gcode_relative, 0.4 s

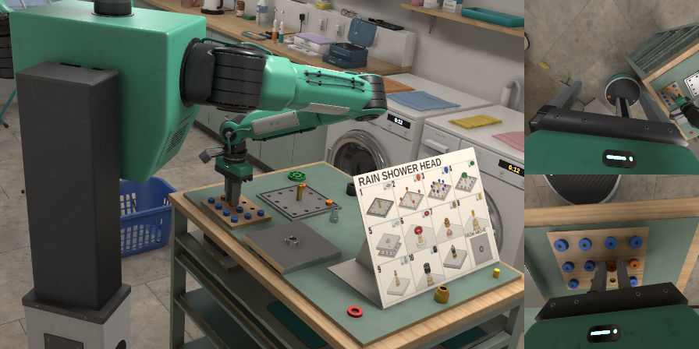R 455 -143 44, 0 0 -100, 55 84 0, 18. L 610 294 405, 0 0 -100, 0 -100 0, 110. Base. Camera -1070 -595 837, 89 22 -41, 27 -96 7

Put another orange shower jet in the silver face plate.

T1 G91 G1 X5.8 Y-35.0 Z28.1 A0.0 B0.0 C0.0 S0.0
T2 G91 G1 X0.0 Y0.4 Z-0.1
